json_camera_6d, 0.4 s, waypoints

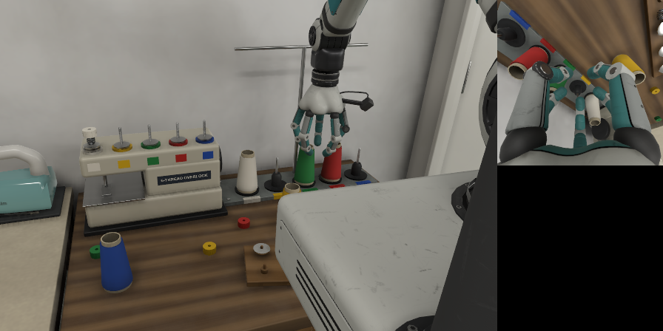R 165 -47 951, -2 90 44, -99 6 -16, 48, tips 0 -32 147, 30 -10 146, 19 26 147, -19 26 146, -31 -10 146. Base. Camera 524, 2 -90 -44
{"arm": {"position": [0.165, -0.047, 0.951], "rotation": [0.166, 0.439, -0.883, -0.986, 0.056, -0.158], "gripper": 0.048, "thumb": [0.000, -0.032, 0.147], "index": [0.030, -0.010, 0.146], "middle": [0.019, 0.026, 0.147], "ring": [-0.019, 0.026, 0.146], "little": [-0.031, -0.010, 0.146]}, "base": [0.000, 0.000, 0.000]}

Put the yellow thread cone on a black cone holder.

{"arm": {"position": [0.096, 0.012, 0.857], "rotation": [0.166, 0.434, -0.885, -0.986, 0.054, -0.159], "gripper": 0.048, "thumb": [0.000, -0.032, 0.146], "index": [0.030, -0.010, 0.146], "middle": [0.019, 0.026, 0.147], "ring": [-0.020, 0.027, 0.146], "little": [-0.031, -0.010, 0.146]}, "base": [0.000, 0.000, 0.000]}
